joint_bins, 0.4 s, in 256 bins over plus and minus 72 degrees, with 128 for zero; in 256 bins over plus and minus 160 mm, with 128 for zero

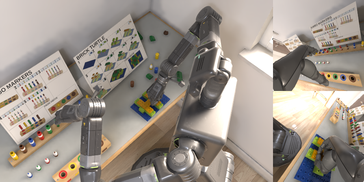R joints 47 80 -103 127 55 -20 -10, 201 -238 32, -6 -1 -100, 42 91 -3, 0, tips 18 37 104, 19 53 106, 7 44 66, -10 41 59, -22 41 53. L joints 66 33 -48 116 45 -107 57, 470 135 335, 0 0 -100, -100 0 0, 96, tips 15 12 123, 21 -106 124, 4 -106 125, -13 -107 122, -28 -104 102. Torso joints 371. Base. Camera 92 596 1455, 14 -51 -85, -95 -32 4

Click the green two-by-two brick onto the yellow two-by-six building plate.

128 128 128 128 128 128 128 2 128 126 129 128 132 129 128 127 132 128 127 132 128 127 132 128 128 128 128 128 128 128 255 128 128 128 128 128 128 128 128 128 128 128 128 128 128 128 128 128 128 128
